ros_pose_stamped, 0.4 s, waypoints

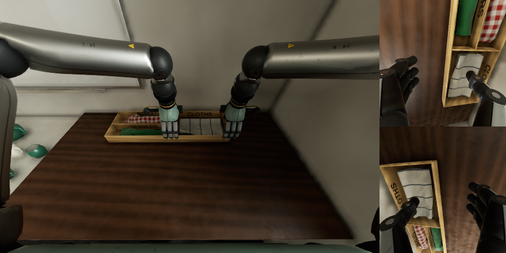R 547 -176 196, 18 1 -98, -98 0 -18, 91, tips 0 -55 146, 23 54 147, 0 54 147, -23 54 147. L 546 80 195, 18 -1 -98, 98 0 18, 91, tips 0 55 145, 23 -54 147, 0 -54 147, -23 -54 147. Base. Head 0 46. Camera 136 -1 617, 69 0 -72, 0 -100 0
right_pose: {position: {x: 0.5469, y: -0.1755, z: 0.1957}, orientation: {x: -0.706, y: 0.703, z: -0.060, w: 0.065}}
right_gripper: {position: 0.0912}
right_thumb: {thumb_x: 0.0000, thumb_y: -0.0550, thumb_z: 0.1456}
right_index: {index_x: 0.0230, index_y: 0.0541, index_z: 0.1472}
right_middle: {middle_x: 0.0000, middle_y: 0.0540, middle_z: 0.1471}
right_ring: {ring_x: -0.0230, ring_y: 0.0541, ring_z: 0.1472}
left_pose: {position: {x: 0.5463, y: 0.0803, z: 0.1953}, orientation: {x: 0.705, y: 0.703, z: 0.062, w: 0.066}}
left_gripper: {position: 0.0907}
left_thumb: {thumb_x: 0.0000, thumb_y: 0.0546, thumb_z: 0.1454}
left_index: {index_x: 0.0230, index_y: -0.0539, index_z: 0.1469}
left_middle: {middle_x: 0.0000, middle_y: -0.0538, middle_z: 0.1468}
left_ring: {ring_x: -0.0230, ring_y: -0.0539, ring_z: 0.1471}
base: {forward: 0.0000, left: 0.0000, turn_left: 0.000}
head: {pan: 0.000, tilt: 0.799}

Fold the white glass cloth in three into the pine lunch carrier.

right_pose: {position: {x: 0.5021, y: -0.1725, z: 0.2175}, orientation: {x: -0.707, y: 0.702, z: -0.058, w: 0.063}}
right_gripper: {position: 0.1191}
right_thumb: {thumb_x: 0.0000, thumb_y: -0.0689, thumb_z: 0.1446}
right_index: {index_x: 0.0230, index_y: 0.0679, index_z: 0.1462}
right_middle: {middle_x: 0.0000, middle_y: 0.0677, middle_z: 0.1461}
right_ring: {ring_x: -0.0230, ring_y: 0.0679, ring_z: 0.1462}
left_pose: {position: {x: 0.5026, y: 0.1202, z: 0.2167}, orientation: {x: 0.705, y: 0.703, z: 0.060, w: 0.063}}
left_gripper: {position: 0.1203}
left_thumb: {thumb_x: 0.0000, thumb_y: 0.0706, thumb_z: 0.1450}
left_index: {index_x: 0.0230, index_y: -0.0677, index_z: 0.1469}
left_middle: {middle_x: 0.0000, middle_y: -0.0678, middle_z: 0.1469}
left_ring: {ring_x: -0.0230, ring_y: -0.0677, ring_z: 0.1471}
